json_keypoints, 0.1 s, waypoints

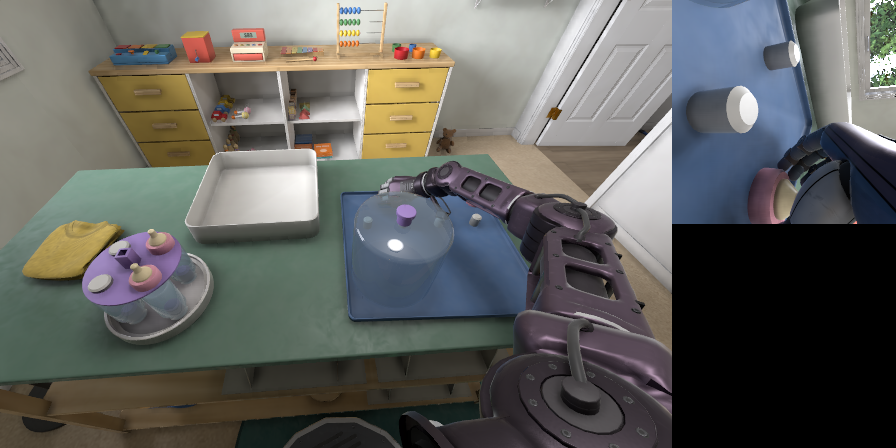R 589 -427 22, 53 -27 -81, 45 89 0, 51, tips 13 7 104, 17 71 106, 3 71 105, -11 71 102, -23 73 92. Base. Head -24 47. Camera 124 -35 546, 62 -27 -73, -40 -92 0
{"arm": {"points": [526.0, -394.7, 119.3, 573.0, -458.4, 22.4, 605.0, -395.2, 22.3], "thumb": [12.8, 7.3, 104.4], "index": [17.4, 70.8, 105.6], "middle": [3.4, 70.6, 104.9], "ring": [-10.8, 71.1, 102.2], "little": [-22.8, 72.7, 92.1]}, "base": [0.0, 0.0, 0.000], "head": [-0.413, 0.822]}

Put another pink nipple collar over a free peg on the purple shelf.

{"arm": {"points": [526.0, -394.5, 119.7, 574.2, -455.9, 22.8, 603.9, -397.2, 22.7], "thumb": [12.9, 12.8, 104.4], "index": [17.3, 65.3, 105.7], "middle": [3.4, 65.6, 104.9], "ring": [-10.8, 66.2, 102.2], "little": [-22.7, 67.6, 92.1]}, "head": [-0.399, 0.822]}
